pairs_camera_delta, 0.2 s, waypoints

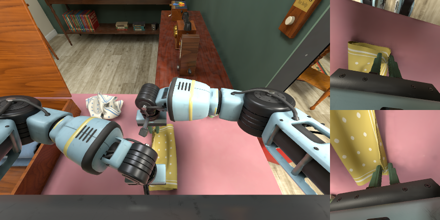R -47 90 592, 2 61 79, -100 2 2, 18. L -48 248 469, 5 61 79, -100 3 4, 19. Base. Head 0 52. Camera 537, 0 -62 -79

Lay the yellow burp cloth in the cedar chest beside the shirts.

R: position x=+3 y=+1 z=+3 rotation rx=-0.5 ry=+0.5 rz=+0.3 grip=-8 | L: position x=+3 y=+2 z=+2 rotation rx=+0.0 ry=+0.1 rz=-0.1 grip=-9 | base forward=+0 left=+0 turn_left=+0.0
